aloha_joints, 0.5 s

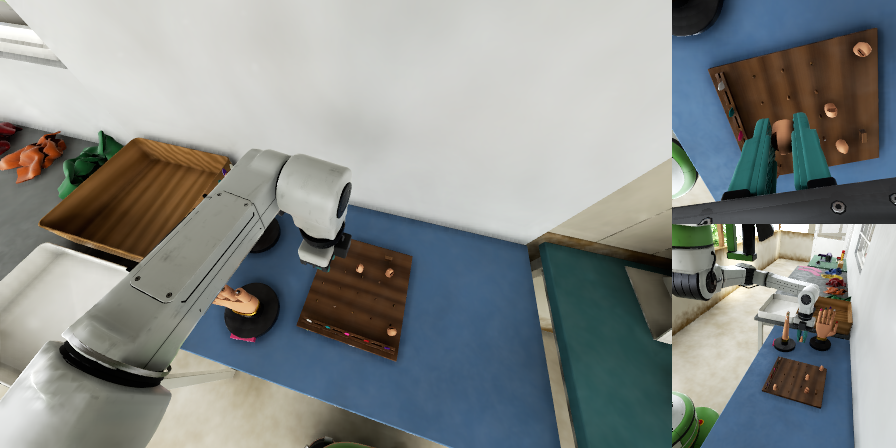R joints -90 78 96 102 -77 -87 87, 679 258 1000, 0 0 -100, 98 -18 0, 19. Torso joints 534. Base. Head 10 59. Camera 509 207 1439, 51 9 -86, 17 -99 0
[-1.573, 1.357, 1.680, 1.788, -1.338, -1.511, 1.517, 0.20, 0.534, 0.000, 0.000, 0.000, 0.172, 1.029]

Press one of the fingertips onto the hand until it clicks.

[-1.733, 1.444, 1.616, 1.657, -1.436, -1.535, 1.742, 0.10, 0.533, 0.000, 0.000, 0.000, 0.171, 1.028]
